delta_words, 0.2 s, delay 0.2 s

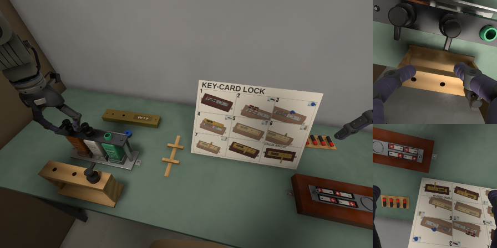R 371 259 197, 0 100 0, -100 0 5, 126, tips 0 -74 146, 0 74 147. L -361 396 330, 0 100 -2, 100 1 3, 45, tips 0 31 146, 0 -31 146. Base. Head 3 49. Camera 633, 0 75 66, 100 0 0

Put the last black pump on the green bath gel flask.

R right 0 L right 60 down 14 near 79 tipnear 3 ccw 23 tipright 1 open 1t500500500i500500500 B500500500
